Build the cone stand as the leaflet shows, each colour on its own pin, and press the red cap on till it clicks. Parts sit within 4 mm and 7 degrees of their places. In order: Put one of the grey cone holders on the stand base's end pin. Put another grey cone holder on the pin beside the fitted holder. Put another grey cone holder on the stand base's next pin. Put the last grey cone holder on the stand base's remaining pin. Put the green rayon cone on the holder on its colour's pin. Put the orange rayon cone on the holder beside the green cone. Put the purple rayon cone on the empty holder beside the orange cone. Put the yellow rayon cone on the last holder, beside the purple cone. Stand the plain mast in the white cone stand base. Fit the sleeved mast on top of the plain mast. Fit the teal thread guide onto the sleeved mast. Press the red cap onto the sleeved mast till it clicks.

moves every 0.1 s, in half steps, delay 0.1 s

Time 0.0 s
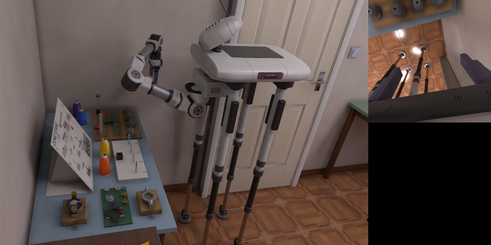C529 R476683699500600501472499596110e455652615

hold
R500496500
R500484500e500484500
R500470500e500468500
R500458500e500458500
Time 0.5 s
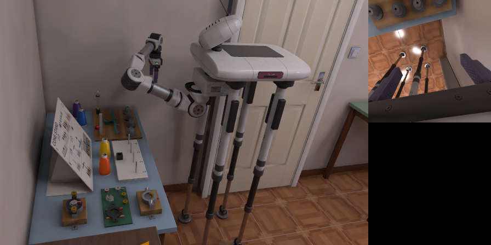C529 R476680699500600501472499596110e456650615

R500450500e501454502
R500446500e501452502
R500452500e500454500
R500458500e500456500
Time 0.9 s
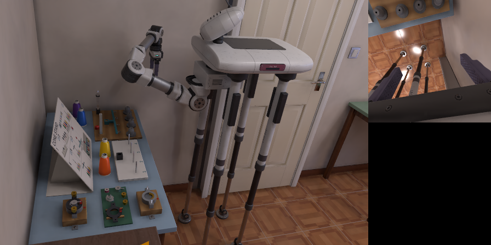C529 R476669699500600501472499596110e456640615

R500458500e500456500
R500456500e500456500
R500456500e500456500
R500458500e500458500
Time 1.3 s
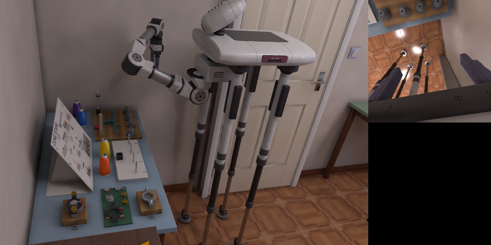C529 R476660699500600501472499596110e456631615

R500466500e499462498
R500478500e499470498
hold
hold
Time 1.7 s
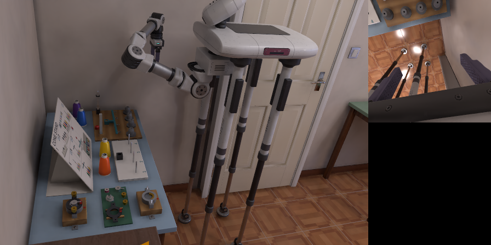C529 R476653699500600501472499596110e455622615

hold
hold
hold
B500501498
B502505487
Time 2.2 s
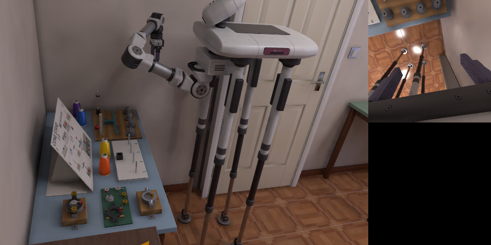C529 R476653699500600501472499596110e456622615

B505513470
B508520454
B510524444
B511525441
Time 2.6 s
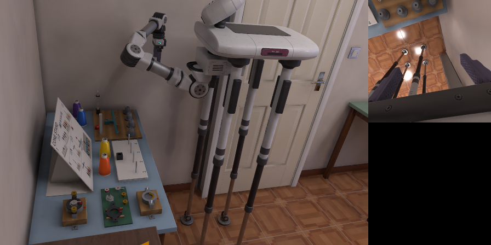C529 R481653705500600501482499598110e451622624

B510523446
B508518457
B504511474
hold
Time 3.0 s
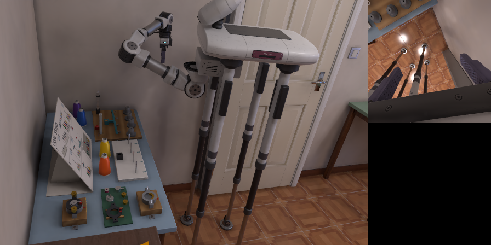C529 R488653711500600501496499600110e448622635

hold
hold
hold
hold
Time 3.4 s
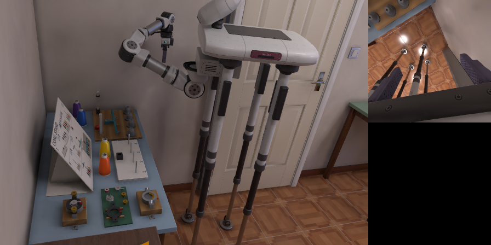C529 R489653711500600501497499600110e448622635

hold
R493514486500496500500
R484532470500492500500
R475550452500488500500
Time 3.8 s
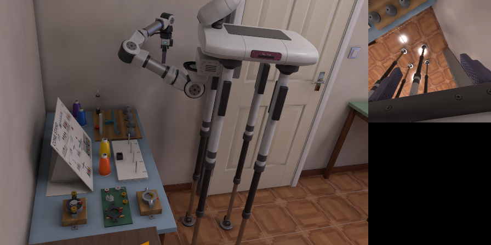C529 R487657708500600501494499600110e447624631

R469562439500484500460
R466568434500484500460e508514401
R465568432500484500460e515512397
R465568430500482500500e515530406
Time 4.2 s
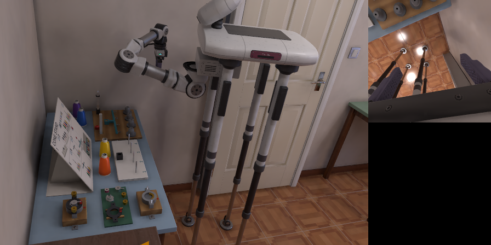C529 R481669696500600501484499599110e447629617

R464570433499482498500
R464570433497482499460
R465568432498484501473
R465568432500484500500
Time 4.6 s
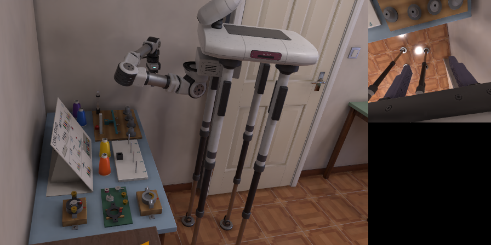C529 R473684682500600500471500596070e450638597

R465568432500482500500
R465570432498482501500
R466570434498484501500
R466568434500484500500
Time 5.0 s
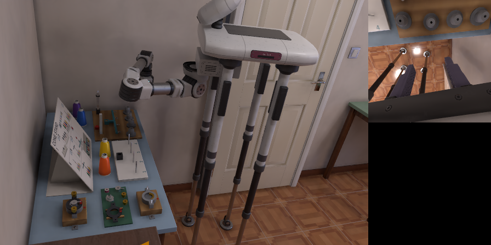C529 R466700667500600500459500591056e459648579

R464568433500482500500
R464568433498482501500
R466568434498484501500
R469572439500484500500
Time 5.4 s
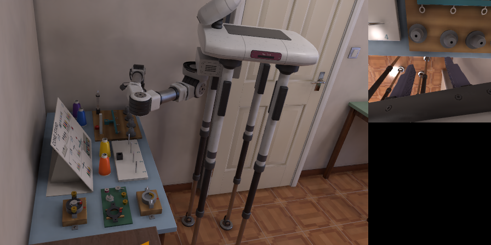C529 R458715653501600500447500585056e471657565

R473572449500486500500
R483562468
R494546487499498503500
R499524498
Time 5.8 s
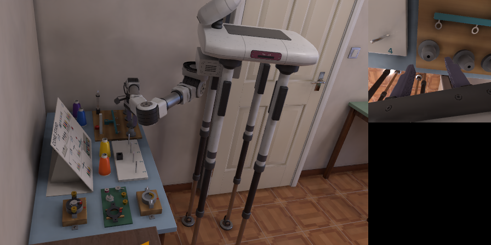C529 R453729643501600500441500581056e480664557

hold
hold
R500514500
R499530498e503520501
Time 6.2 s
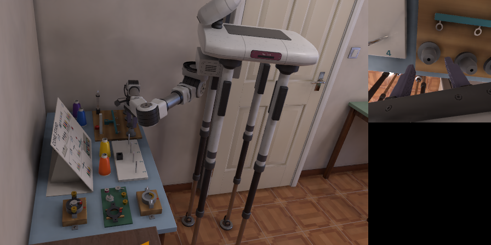C529 R453731643500600500441500581056e481666557

R497544499502498499500e506530499
R499550498e505528502
R499542498e504522500
R499530498
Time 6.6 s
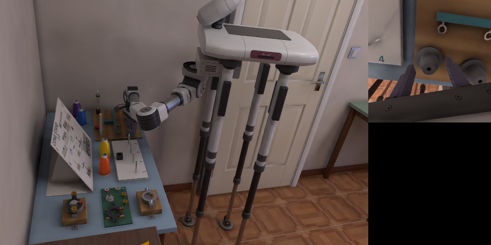C529 R453741643500600500440500580056e482671557

R499516498
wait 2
R500498500500500500460
R500500500500500500460
R500500500500500500460
hold
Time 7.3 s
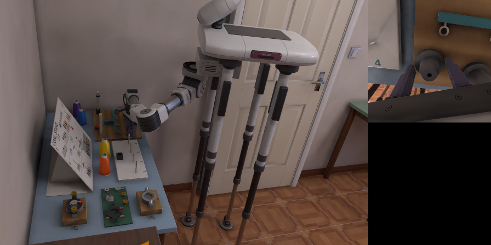C529 R453744643500600500440500580056e482673558

hold
R500500500500500500460
hold
hold
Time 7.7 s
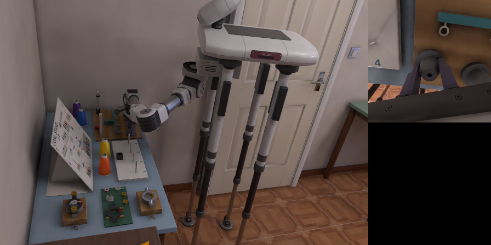C529 R453744643500600501440500580033e482673558

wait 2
R500476500
R501448497
R505422482500502500500
R508408465500504500500e534450475
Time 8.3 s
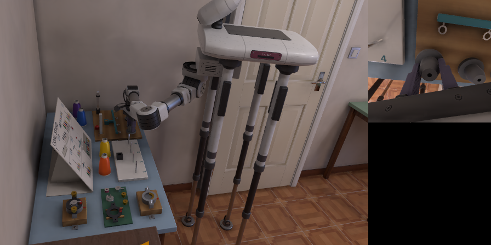C529 R453736642500600501440500580033e482670557

R512416441500506500500e562456464
R518436421499510498500e589464453
R522460403499512498500
R523480396500512500500
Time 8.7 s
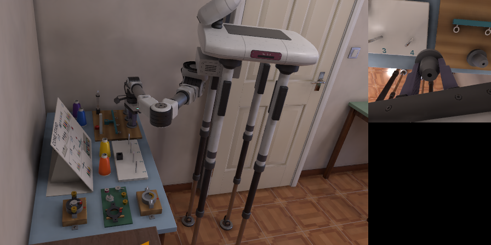C529 R456720628500600500445500584033e495660549

R523490391500512500500
R523494391499514498500
R522496392499514498500
R522496392500514500500e612502498
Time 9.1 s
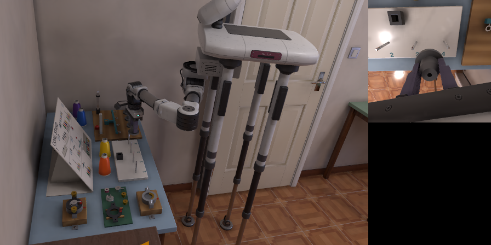C529 R461718605500600501454500589032e523657542

R523494391500512500500
R523494391498512501500
R523494391498514501500
R523496394499514498500
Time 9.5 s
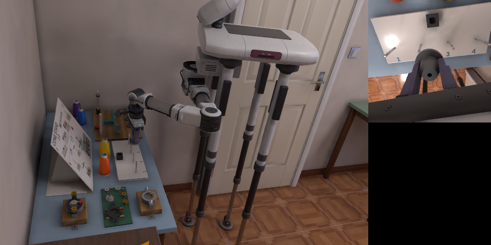C529 R466717581500600500462500593032e546656543

R522502397499512498500
R521510404500512500500e546510513
R514524436
R505536473498504501500
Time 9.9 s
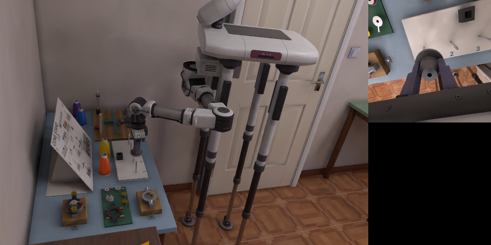C529 R470718559500600501471499596032e559656546

R499526494
R500510500
hold
hold
R500510500
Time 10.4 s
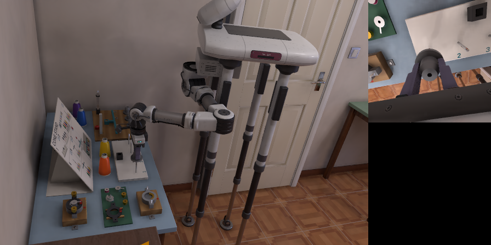C529 R471722558500600500472500596032e560659546

R500520500
R500524500
R500524500
R500522500
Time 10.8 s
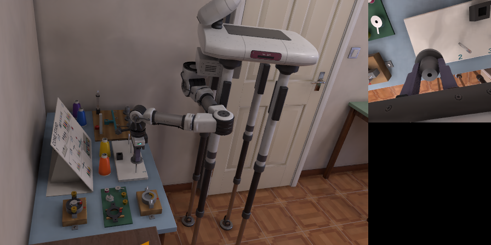C529 R471726558500600500472500596032e560661546

R500522500
R500522500
R500524500
R500526500
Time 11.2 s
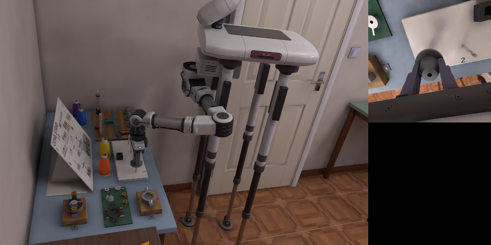C529 R471731557500600500472500596032e560663546

R500526500
R500532500
R500538500e495526503
R500536500
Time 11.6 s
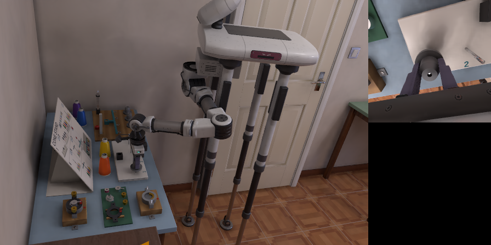C529 R471737557500600500472500596032e560666546

R500528500
R500516500
hold
hold
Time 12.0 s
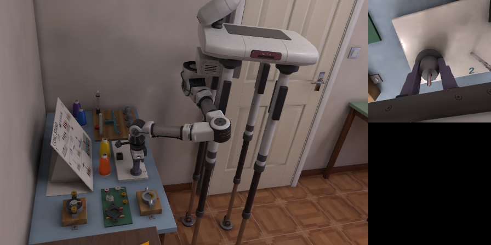C529 R471743558500600500472500596032e559669547

R500500500
hold
hold
hold
R500500500500500500524
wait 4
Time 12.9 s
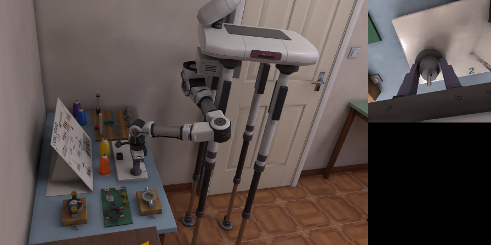C529 R471743558500600500472500596046e559669547

hold
hold
hold
R500476500
R500448500
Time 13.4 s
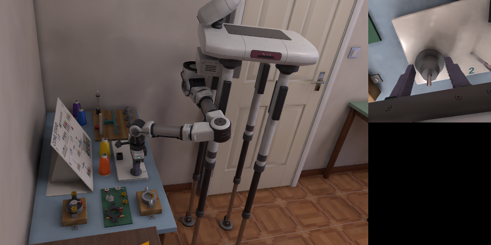C529 R471742558500600500472500596056e559669547

R498420505
R494404516e494458496
R489404538
R482416560
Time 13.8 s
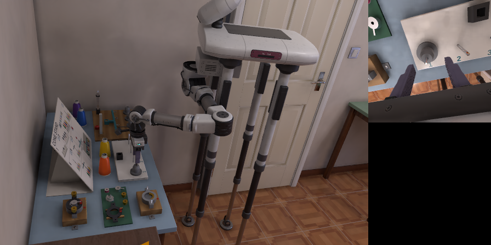C529 R470724560500600500472500596056e559661546

R477442582
R471466598
R469486603
R469496606
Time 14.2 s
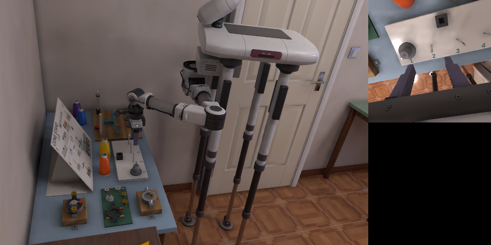C529 R464713579500600500472500596056e550655543

R469500608
R469500608
R472502609
R475502610500500500500
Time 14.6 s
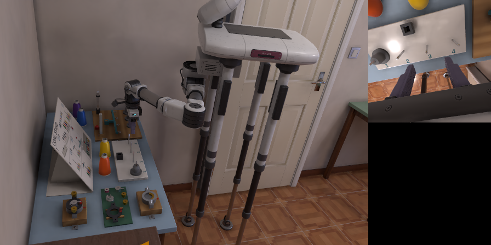C529 R458713602500600500472500596056e529653542

R478500608e377502525
R481500609
R482500611
R484500610
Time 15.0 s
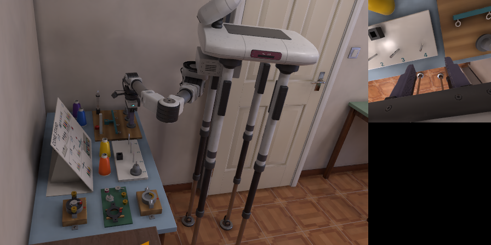C529 R454713626500600500472501596056e502653546

R486500611
R488502610
R490510609
R492522604
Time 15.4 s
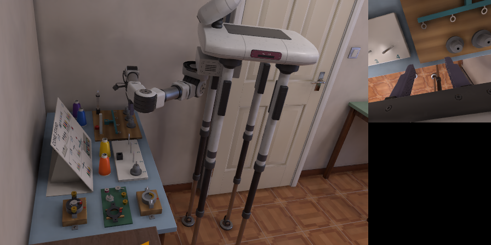C529 R451714653501600500472500596056e471651565

R494550585e429530574
R495574560e451546555
R498572532
R499554512
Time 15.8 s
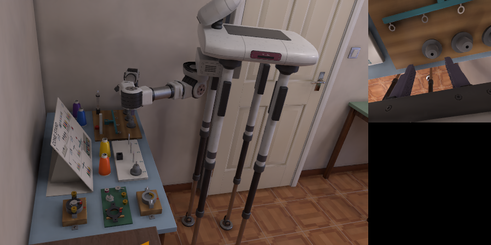C529 R450725666501600500472500596056e460657576

R500530500501500502500
hold
hold
hold
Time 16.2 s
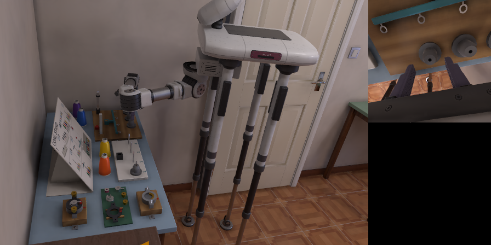C529 R450731667500600500472500596056e459661577

R500514500
R500530500
R499544503
R501550502
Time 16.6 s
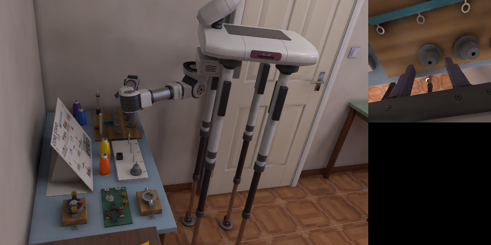C529 R449735667500600500472500596056e459662577

R500544500
R500532500
R500516500
hold
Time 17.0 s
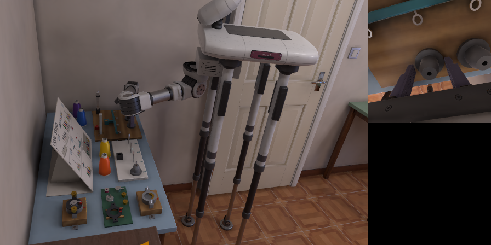C529 R450743667500600500472500596056e459666578

hold
R500500500500500500460
R500500500500500500460
R500500500500500500460
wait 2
R500500500500500500460
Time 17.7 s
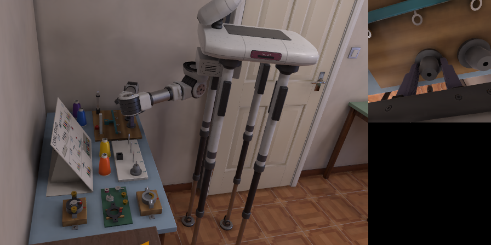C529 R449743667500600500472500596034e459667579

hold
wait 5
R499476498e504494494
R501448493
R504426476
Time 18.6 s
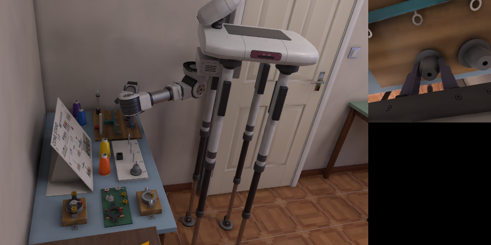C529 R449742667500600500472500596033e459666578

R509418454
R513432425
R516456404e587472414
R520476393
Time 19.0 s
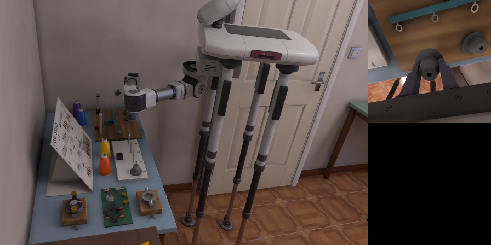C529 R451726657500600500472500596033e467657568

R521486390
R521488390
R521488390
R519488391
